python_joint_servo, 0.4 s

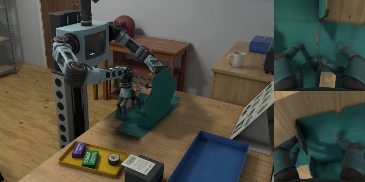R joints 77 38 -98 116 65 -80 6, 408 -97 48, 15 -2 -99, 24 97 2, 74, tips 19 -52 128, 19 38 131, -19 62 131, -19 -62 131. L joints 51 20 -61 82 51 -96 -39, 497 82 16, 1 0 -100, 0 100 0, 83, tips 19 50 131, 19 -49 131, -19 -6 124, -19 7 124. Torso joints 639. Base. Camera 1129 -1275 798, -45 79 -42, 86 51 3
right.servo_j([1.353, 0.662, -1.711, 2.024, 1.142, -1.399, 0.099])
right.gripper.move(0.074)
right.move_thumb(0.019, -0.052, 0.128)
right.move_index(0.019, 0.038, 0.131)
right.move_middle(-0.019, 0.062, 0.131)
right.move_ring(-0.019, -0.062, 0.131)
left.servo_j([0.891, 0.342, -1.071, 1.435, 0.896, -1.669, -0.685])
left.gripper.move(0.083)
left.move_thumb(0.019, 0.050, 0.131)
left.move_index(0.019, -0.049, 0.131)
left.move_middle(-0.019, -0.006, 0.124)
left.move_ring(-0.019, 0.007, 0.124)
torso.move(0.639)
base.move(0.000, 0.000, 0.000)

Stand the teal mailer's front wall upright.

right.servo_j([1.388, 0.770, -1.767, 2.232, 0.946, -1.408, 0.108])
right.gripper.move(0.060)
right.move_thumb(0.019, -0.038, 0.131)
right.move_middle(-0.019, 0.046, 0.131)
right.move_ring(-0.019, -0.046, 0.131)
left.servo_j([0.888, 0.332, -1.076, 1.403, 0.898, -1.657, -0.698])
left.gripper.move(0.082)
left.move_index(0.019, -0.050, 0.131)
left.move_middle(-0.019, 0.003, 0.119)
left.move_ring(-0.019, -0.003, 0.119)
torso.move(0.638)
